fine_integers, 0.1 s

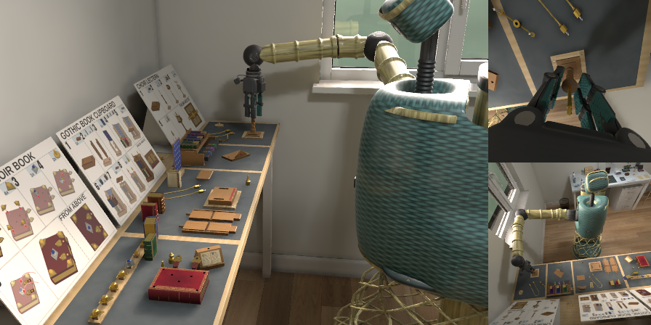R 743 -502 104, 1 1 -100, -20 -98 -1, 30. Base. Camera -57 1329 658, 39 -85 -36, -91 -42 -1
74251,-50179,10429,-31185,3215,-163,2962,0,0,0

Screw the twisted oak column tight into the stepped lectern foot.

74254,-50142,10456,-31110,-3963,-163,2964,0,0,-2
